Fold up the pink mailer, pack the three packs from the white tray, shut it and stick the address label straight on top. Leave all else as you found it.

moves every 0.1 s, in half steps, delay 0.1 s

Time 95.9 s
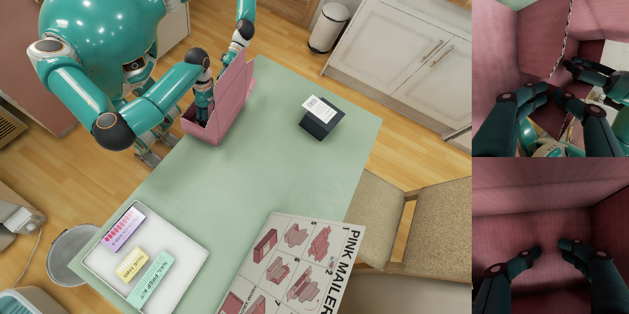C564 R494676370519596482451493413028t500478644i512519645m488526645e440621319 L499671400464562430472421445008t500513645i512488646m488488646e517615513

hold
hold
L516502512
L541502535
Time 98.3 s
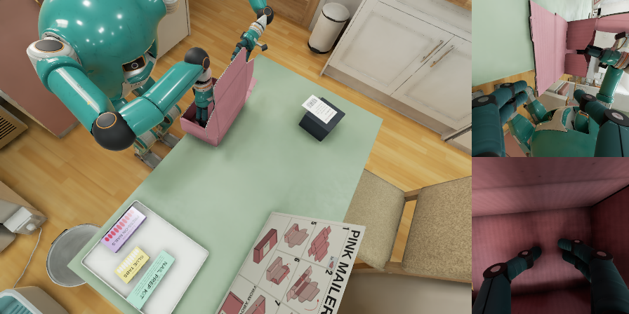C564 R494676370519596482451493413028t500478644i512519645m488526645e440621319 L514673439451545426475411463073t500546645i512456646m488456647e501612534

L475486449502496500500
L487472460500494500500
L497458468500494500500
L505452464500494500500
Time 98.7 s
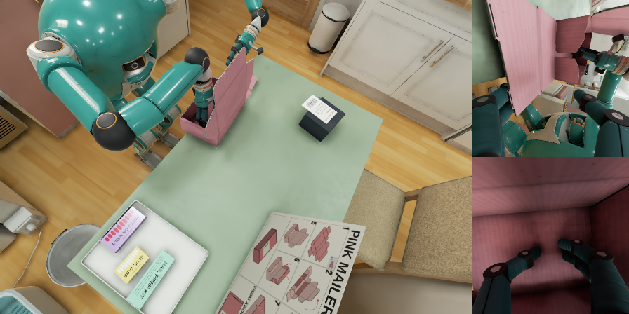C564 R494676370519596482451493413028t500478644i512519645m488526645e440621319 L511667430454546424476411461073t500546645i512455646m488456647e502612533

L507452454500494500500
L508448449500494502500
L508444449500492502500
L507446446498492500500e515492481
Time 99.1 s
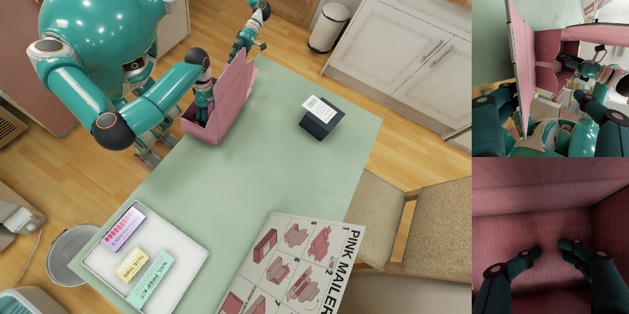C564 R494676370519596482451493413028t500478644i512519645m488526645e440621319 L512656420457546422479411460074t500546645i512454646m488454647e504612530

L505454448498494500500i500502500
L502474466500496500500m500502499
L503494488
L503500497i500502501m500502500
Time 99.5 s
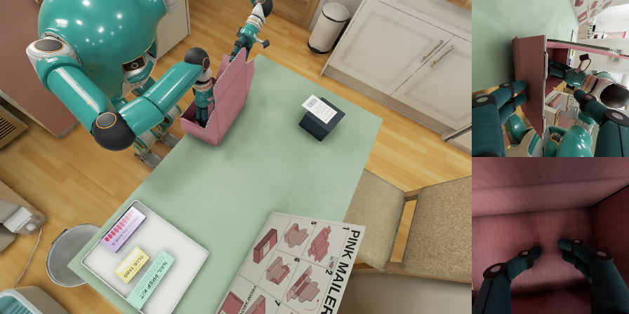C564 R494676370519596482451493413028t500478644i512519645m488526645e440621319 L513649413460546421479411459074t500546645i512455646m488455646e507611527

Li500503501
hold
hold
Li500502500
L505502497500496508500t500502500i500499500m500499500
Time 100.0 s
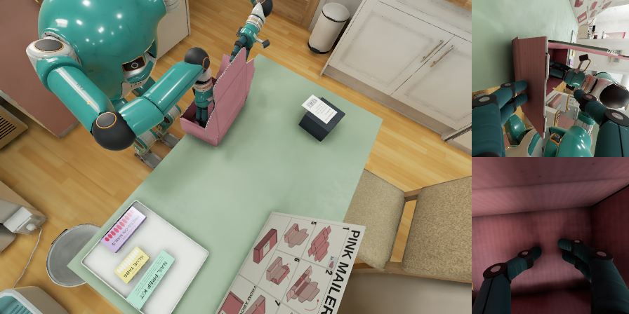C564 R494676370519596482451493413028t500478644i512519645m488526645e440621319 L513649413460546421479411459073t500546645i512456647m488456647e507611527

L512502495503490523500m500498500
L516502494507484531500t500504500i500495499m500495500
L514502493507484531500m500495500
L514502493506486528500t500505500i500494499m500494500
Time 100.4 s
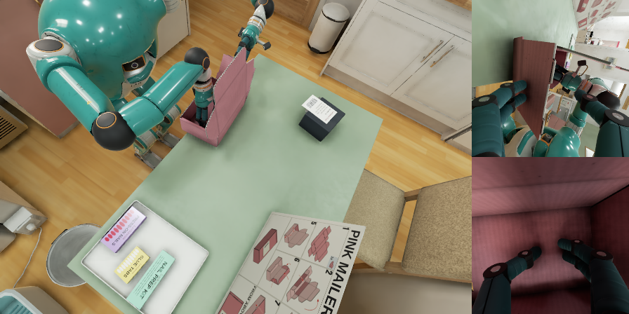C564 R494676370519596482451493413028t500478644i512519645m488526645e440621319 L515649412460542419498411455078t500548645i512453647m488452646e508612526

L514502493504486528500i500496500m500495500
L512502493504488526500t500505500i500495500m500494500
L512502495505488524500
L512504495505488522500t500505500i500495500m500495500
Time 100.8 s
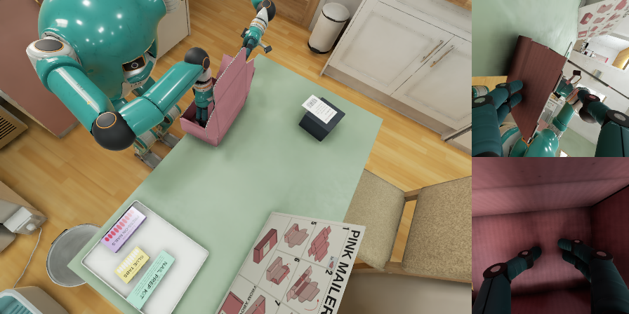C564 R494676370519596482451493413028t500478644i512519645m488526645e440621319 L517649412460537416517413453088t500552645i512449646m488446646e508612526

L512504495505488520500
L512504495505488520500t500505500i500495500m500496500
L512504495505488520500t500503500i500497500
L510504494504490515500
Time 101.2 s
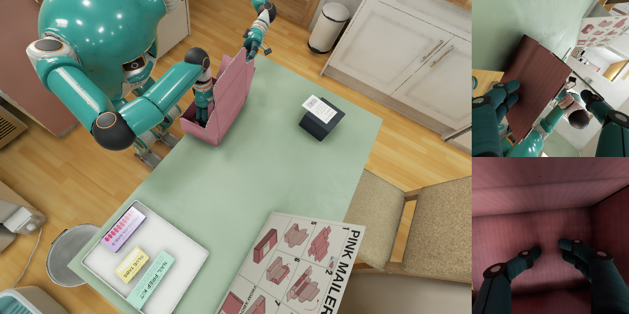C564 R494676370519596482451493413028t500478644i512519645m488526645e440621319 L519649411462534414535419452098t500557646i512444647m488440646e508613526

L505502495t500502500
Lm500501501
Lm500502501
Lm500503501
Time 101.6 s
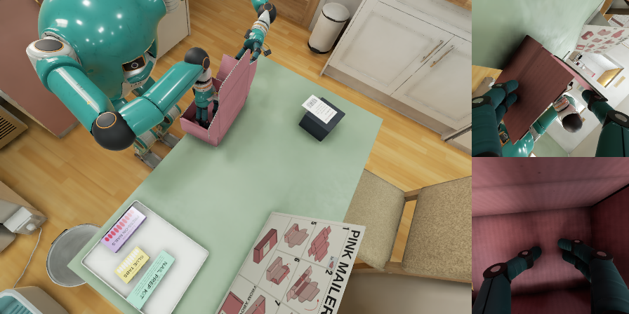C564 R494676370519596482451493413028t500478644i512519645m488526645e440621319 L520650411463534413542423452102t500559646i512442647m488438646e508613526

L498502491490496506500t500497500i500502500
L492504484474492514500t500494501i500505501m500506501
L489510479463488518500t500493501
L489514477457488514500t500494501i500504501m500506501
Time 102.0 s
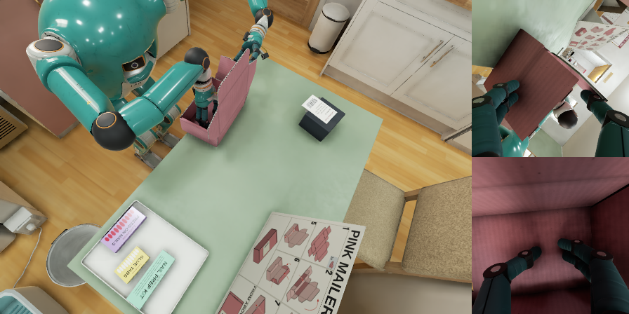C564 R494676370519596482451493413028t500478644i512519645m488526645e440621319 L519650409465520409549420464096t500556646i512445647m488441647e509614526

L490512483461496499500t500496500i500503500
L487506493468506480500t500506499i500496499m500499499
L488506497474510473500t500505499i500499499m500499499e511512488
L492512498480508479500t500504499i500498499m500499499e512512486
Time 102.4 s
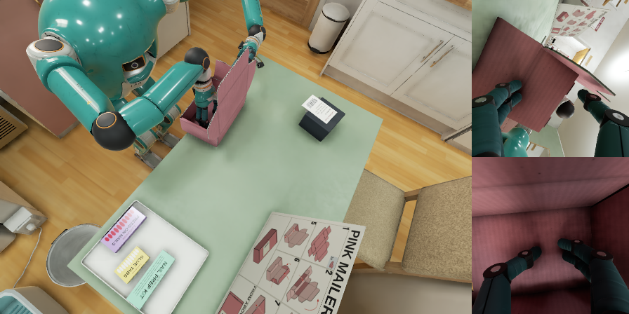C564 R494676370519596482451493413028t500478644i512519645m488526645e440621319 L516651406465497407544411486091t500554646i512446647m488446647e511621524

L494514499487506485500t500498500i500501500m500501500
L494516499491506487500t500490500i500506500m500507500
L494514499493504486500t500483500i500512501m500511501
L494516499492504484500t500476498i500518500m500517500
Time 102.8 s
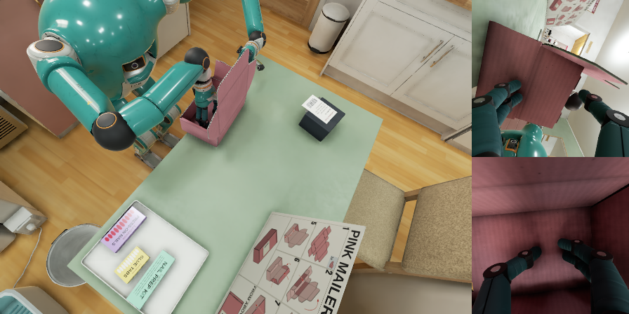C564 R494676370519596482451493413028t500478644i512519645m488526645e440621319 L514653407459493409533406493085t500551646i512449647m488449647e513624522

L492514500490504481500
L492514500489502479500t500485497i500514498m500515498
L492514500488502474500t500510501i500497500m500498500
L489514502487502470500t500515501i500491500m500491500
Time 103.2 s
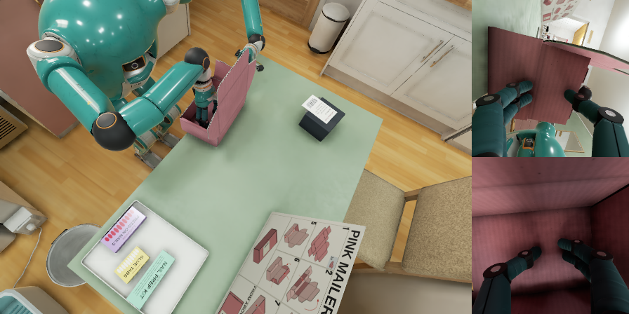C564 R494676370519596482451493413028t500478644i512519645m488526645e440621319 L512656407456492410518402500046t500529644i512466646m488465646e514626521

L491514502490500475500i500488501m500487501
L496508499495500488500t500507500i500490500m500489500
Li500493500m500492500
Li500495500
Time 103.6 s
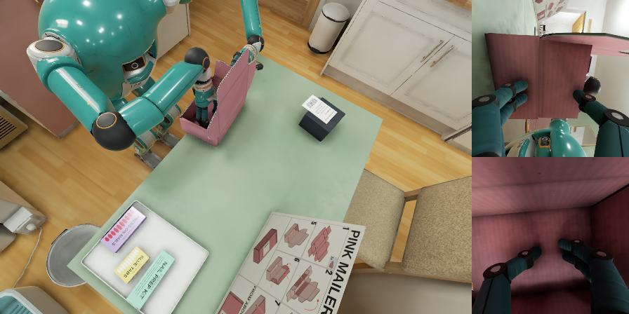C564 R494676370519596482451493413028t500478644i512519645m488526645e440621319 L510658408455493411503400506072t500545645i512456647m488454646e514627522

Li500496500m500497500
L499502494507498498500m500499500
L495500488519494490500i500498500
L493500486529490484500t500499500
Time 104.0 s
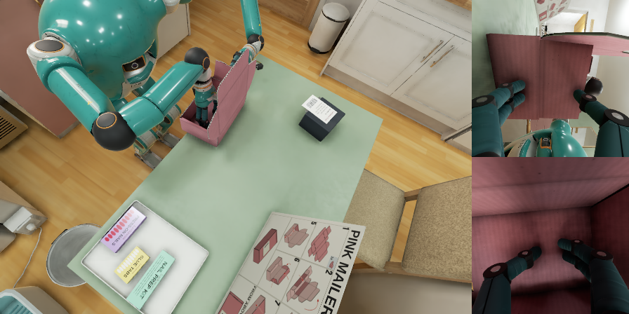C564 R494676370519596482451493413028t500478644i512519645m488526645e440621319 L510658408455498411502400502076t500545645i512453646m488452646e514626522

L493500486531490483500t500495500i500505500m500503500
L493500486531490483500t500491500i500508500m500507500
L493502486531490483500t500488499i500511500m500510500
L495504486531490483500t500504500i500500501m500502500
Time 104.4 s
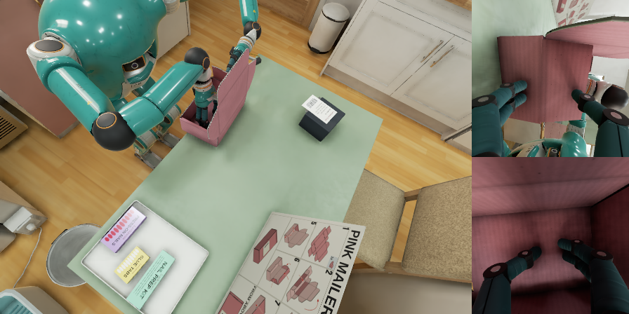C564 R494676370519596482451493413028t500478644i512519645m488526645e440621319 L508659405465527410488404476065t500539645i512459646m488456646e510617525

L496504485531490483500t500508500i500497500
L494506484531490481500t500510501e502462484
L492508484531492481500t500507500
L492508484531496481500
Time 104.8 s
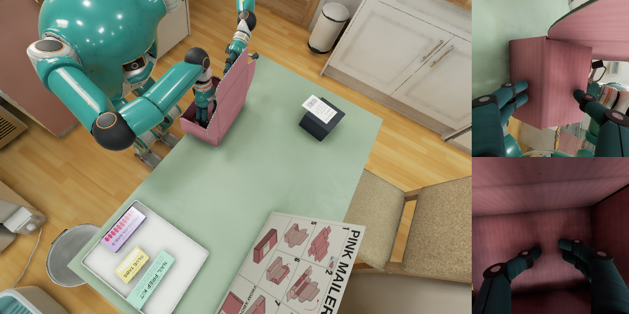C564 R494676370519596482451493413028t500478644i512519645m488526645e440621319 L507660402476550417477414455074t500547645i512456647m488456646e510610522

L494512484533498481500t500503500
L496516485535500484500t500501500
L496516485537500484500t500500501
L497518487535500484500t500497500i500502500m500502500
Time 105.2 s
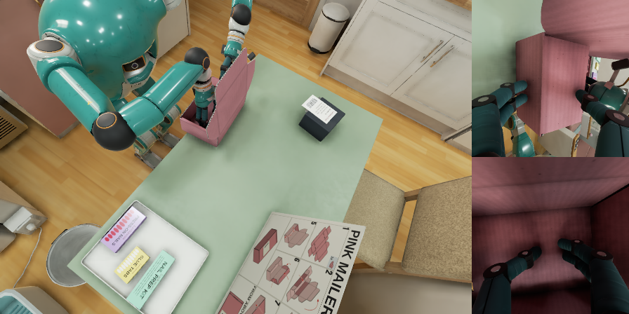C564 R494676370519596482451493413028t500478643i512519645m488526645e440621319 L506662400483568429469428438076t500549645i512456647m488456646e513605516

L498518489533500483500t500493500i500505500m500505500
L500516492530500487500
L499514494530500489500t500493500i500505500m500505500
L501512494531502491500t500493500i500504500m500505500
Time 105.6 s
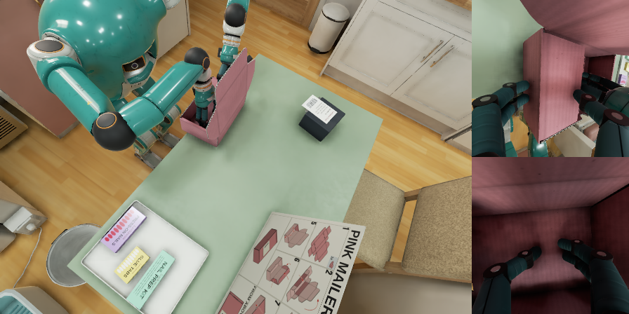C564 R494676370519596482451493413028t500478644i512519645m488526645e440621319 L505665399492584446462447424068t500544645i512460647m488459646e516599504

L501510494531502493500i500504500m500505500e505468437
L501508496531502493500t500494500i500504500m500505500
L503508497531504493500t500494500i500505500m500506500
L503508497528504496500t500494500
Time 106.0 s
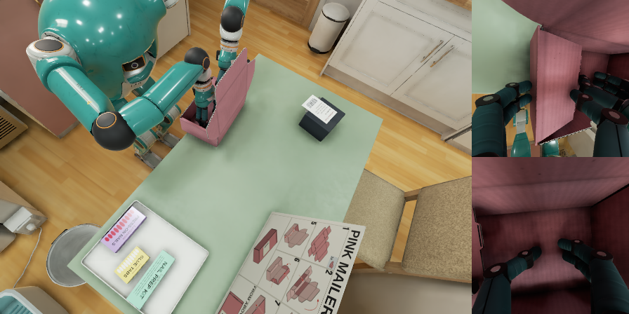C564 R494676370519596482451493413028t500478644i512519645m488526645e440621319 L505667399496594466458468415058t500539645i512464647m488464646e517593491

L502506499523502497500t500494499i500505499m500505499
L504506499521502499500t500494499i500505499m500505499
L504506501521502499500t500494499
L504506501521502499500t500494499
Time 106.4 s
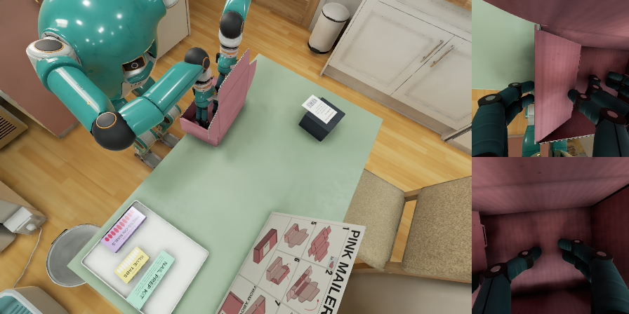C564 R494676370519596482451493413028t500478644i512519645m488526645e440621319 L506668399497598483456483412051t500536645i512469646m488468646e518590481

L504506501523500499500i500503500m500503500
L504508501521500499500t500494499m500503500
L504512501513500499500i500502500
L504516501507502498500t500494500i500502500m500502500
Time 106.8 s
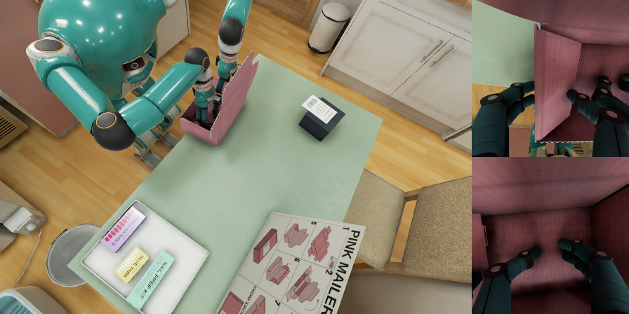C564 R494676370519596482451493413028t500478644i512519645m488526645e440621319 L506669400499600497455496411045t500534645i512472646m488472646e517589473

L505518503507502498500i500502500m500502500
L504514501t500495500i500503500m500502500
Lt500495500i500503500m500503500
L504508501i500503500m500503500
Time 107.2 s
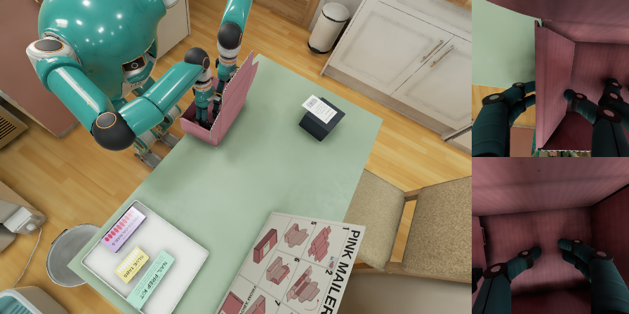C564 R494676370519596482451493413028t500478644i512519645m488526645e440621319 L507671401501600500455500411038t500529645i512474646m488474645e517589471

L503510503t500496499i500503500m500503500
L505512505t500496499i500503500m500503500
L507514506t500496499m500503500
L507512506499498504500i500502500
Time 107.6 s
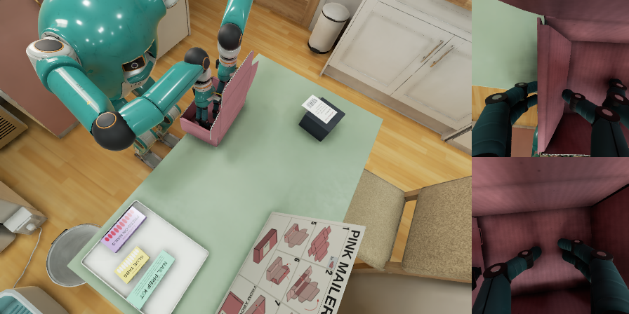C564 R494676370519596482451493413028t500478644i512519645m488526645e440621319 L507673402501600500455500411031t500526644i512478646m488478645e518590471

L505506505493498504500t500497500i500502500m500502500
L505504503490500506500t500497500i500502500m500502500
L504502501490500508500t500495500i500503500m500503500e501502523
L504500501492500506500t500494499i500503499m500503499
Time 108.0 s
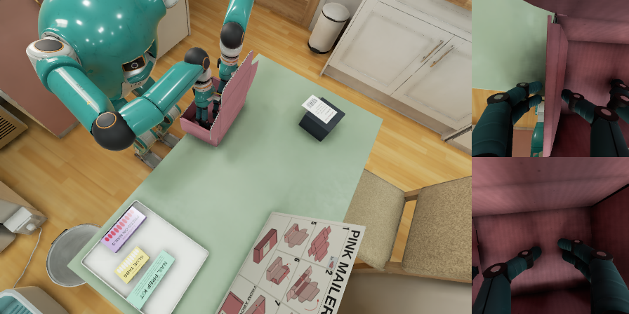C564 R494676370519596482451493413028t500478644i512519645m488526645e440621319 L507673402497600494455493411027t500524644i512480646m488480645e518591476

L504498501492500506500t500493498i500504499m500504499
L504500501490500506500t500492498i500504499m500504499
L504500501490500506500t500491498i500504500m500504500
Lt500490497i500504499m500504499
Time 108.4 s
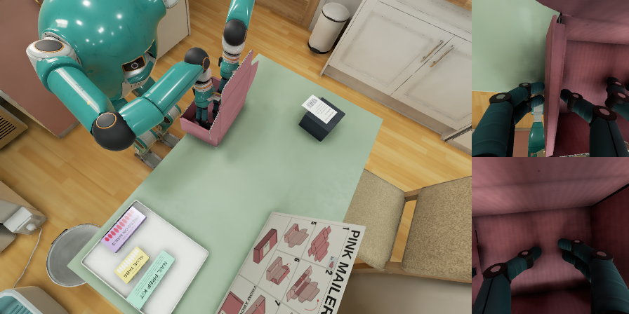C564 R494676370519596482451493413028t500478644i512519645m488526645e440621319 L507673402494599487455486412022t500523645i512484645m488484645e519592480

L504498499497500503500t500489497i500505499m500505499
Lt500487496i500505498
Lt500487496i500506499m500506499
Lt500486495i500507498m500507498
Lt500485495i500508498m500508498
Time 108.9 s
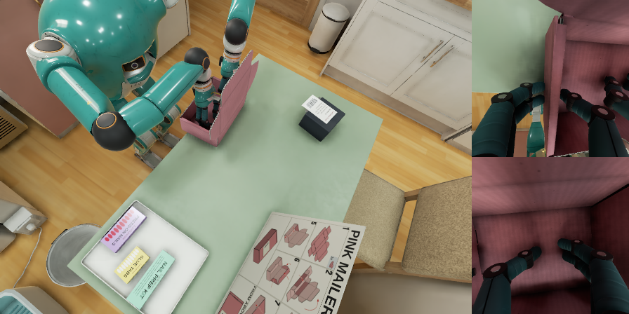C564 R494676370519596482451493413028t500478644i512519645m488526645e440621319 L507673402493599486455485412020t500522645i512485645m488485645e519592481

Lt500484494i500509497m500509497
L504498501498500501500t500483494m500510497
L506498501491500504500t500482493i500510496
L506496501488500507500t500481493i500511496m500511496
L506494501488500507500t500480492m500511496
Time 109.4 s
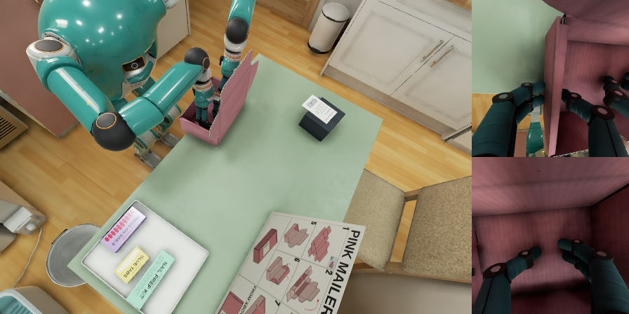C564 R494676370519596482451493413028t500478644i512519645m488526645e440621319 L507673403491598482456480413019t500522645i512486645m488486645e519594484

L506494501488500505500t500479492i500511496m500512496
Lt500478491i500512496
Lt500478491i500513495m500513495
Lt500479490i500514494m500514494
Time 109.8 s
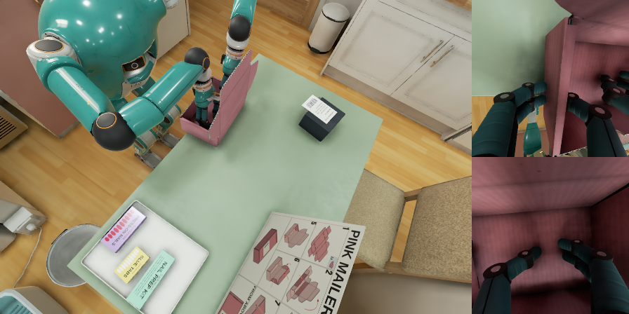C564 R494676370519596482451493413028t500478644i512519645m488526645e440621319 L508673403489597478456475414011t500516645i512488645m488488645e519595487

Lt500480491i500515494m500516494
Lt500485493i500516494m500517493
hold
hold
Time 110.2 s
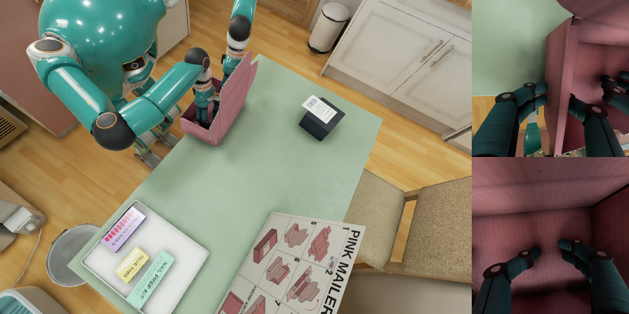C564 R494676370519596482451493413028t500478644i512519645m488526645e440621319 L508673403489597477456475414005t500512643i512489645m488489645e519595488

hold
R497506495 L501496494507500498500
R497482497500500502500t500500502i500499501m500498501 L501498494514500495500
R495456513504500491500t500506502i500498501m500491501 L499502496516500494500
R491436535507498479500t500501501m500490500 L498506500514500493500
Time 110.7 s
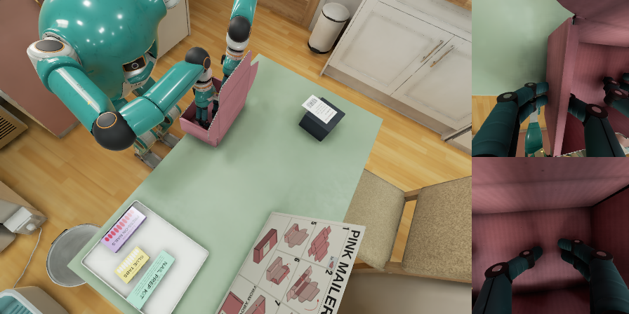C564 R494675369518597482451493413025t500480644i512519645m488524646e440620319 L508673403491598482456480413005t500512644i512491645m488490645e519594485

R490434549509498473500t500504501i500496501m500494501 L498506501510500494500t500486493i500513494m500514494
R491438555509498471500t500503500i500496500m500495500 L500504500t500483492i500514493m500516493
R495450563512498468500t500505498i500497499m500498499 L502502500502504500500
R500462568512496466500t500514494i500490496m500490496e511486515 L504502499502506500500i500515493m500517492
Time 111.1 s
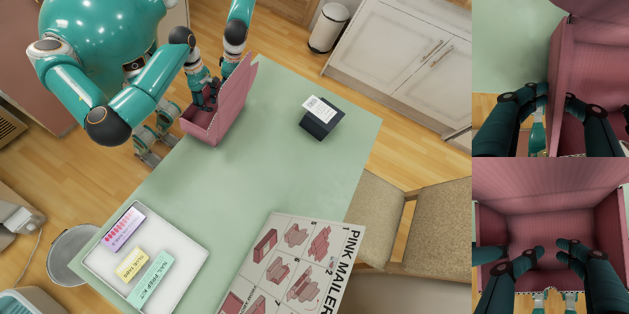C564 R492660380538592489452509413015t500484646i512515647m488516647e440614320 L508673403495599489455488412004t500512644i512491645m488490645e519592480

R501470570512496466500t500504499i500497499m500497499e516486520 L507502498502506500500t500485493i500514494m500515493
R503474573512498468500t500506498i500494498m500494498 L507502498500506502500t500486494i500513495m500514494
R506480567511498470500t500493503i500504502m500504502 L505502497500504502500t500488495i500511495m500512494
R512488563510498476500t500494503i500504502 Lt500487494i500513494m500513494
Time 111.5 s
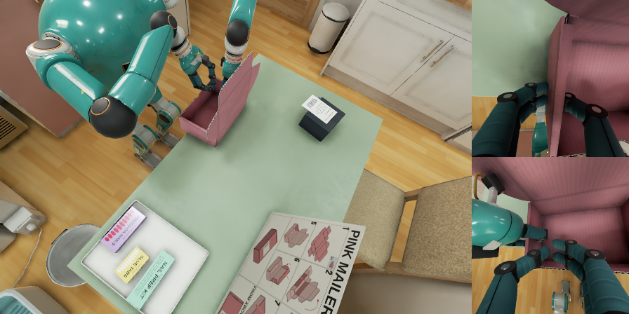C564 R493653394558582497458526413002t500491643i512510644m488510645e443612324 L509673402494599489452488413004t500512644i512491645m488491645e519593480

R519500548506498485500 Lt500488495i500512495
R526510535
R519512517 Lt500486494i500513494m500514494
Lt500483492i500515492m500516492
